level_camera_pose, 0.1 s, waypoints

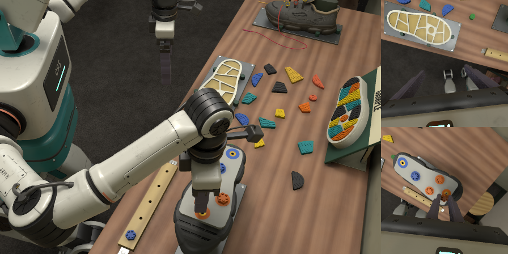R 34 677 420, -1 100 1, 4 2 -100, 24. L -55 712 903, 0 100 0, 1 0 -100, 128. Base. Camera 897, 2 74 68, 100 -2 0
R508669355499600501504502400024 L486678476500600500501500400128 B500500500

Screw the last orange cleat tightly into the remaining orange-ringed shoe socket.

R510672354500600500517500401015 B499500500
